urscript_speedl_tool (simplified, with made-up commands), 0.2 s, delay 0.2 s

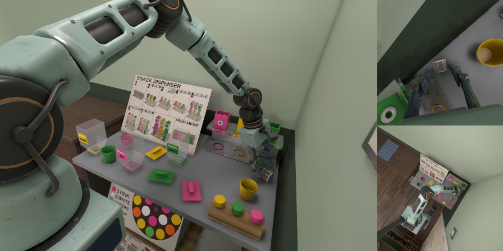R 302 449 536, 38 92 -7, -73 26 -63, 60. Base. Camera 506, 2 48 88, 100 -5 0

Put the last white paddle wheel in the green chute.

speedl(in_tool([0.002, -0.002, 0.005, 0.00, 0.00, 0.00]), a=5)
rq_move(145)
set_base([0.000, 0.000, 0.00])
